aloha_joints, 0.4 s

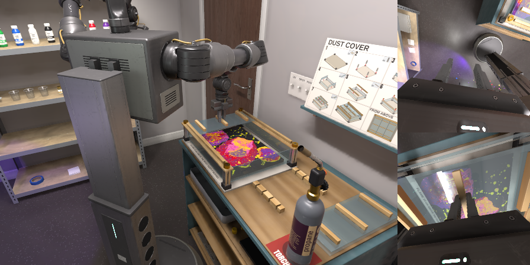R joints 85 19 -113 86 -66 -3 -73, 539 -169 973, 0 0 -100, 77 -63 0, 13. L joints 142 38 -130 118 -68 33 -54, 452 301 1304, 0 0 -100, -60 -80 0, 50. Torso joints 913. Base. Camera -638 -639 1588, 78 41 -48, 45 -89 -3
[2.481, 0.659, -2.265, 2.068, -1.187, 0.569, -0.940, 0.45, 1.490, 0.327, -1.968, 1.496, -1.144, -0.048, -1.282, 0.12, 0.913, 0.000, 0.000, 0.000]

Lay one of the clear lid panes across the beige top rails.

[2.481, 0.658, -2.265, 2.068, -1.186, 0.569, -0.940, 0.45, 1.490, 0.327, -1.968, 1.493, -1.144, -0.046, -1.284, 0.26, 0.913, 0.000, 0.000, 0.000]
